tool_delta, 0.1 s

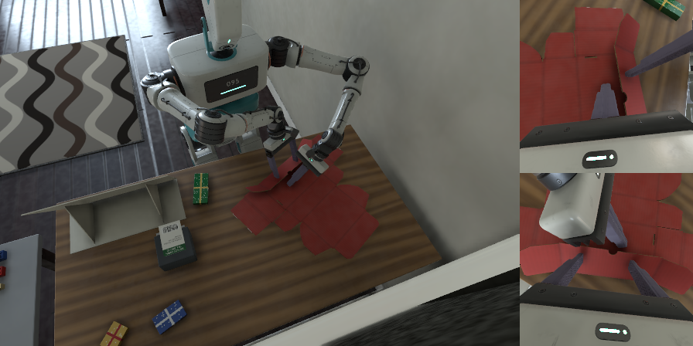R 145 1001 651, 28 92 -28, -71 0 -71, 110. L 164 1023 586, -50 83 -25, -69 -20 70, 0. Base. Camera 1042, 3 85 52, 100 -3 0

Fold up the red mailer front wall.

R499498506499499500501 L490500508499498500500 B500500500
